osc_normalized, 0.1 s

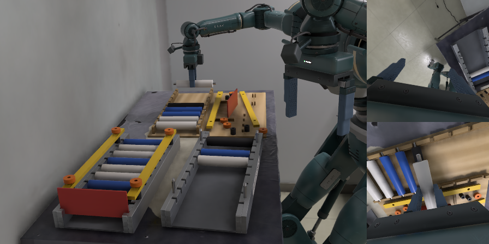R 379 -527 125, -1 -1 -100, -36 -93 1, 28. L 355 458 309, -1 0 -100, 35 -93 0, 110. Base. Camera 708 1145 590, -15 -93 -35, -98 19 -6

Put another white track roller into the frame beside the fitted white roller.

[0.013, 0.150, 0.001, 0.000, 0.000, 0.000, 0.59, 0.000, 0.000, 0.000, 0.000, 0.000, 0.000, -1.00, 0.000, 0.000, 0.000]
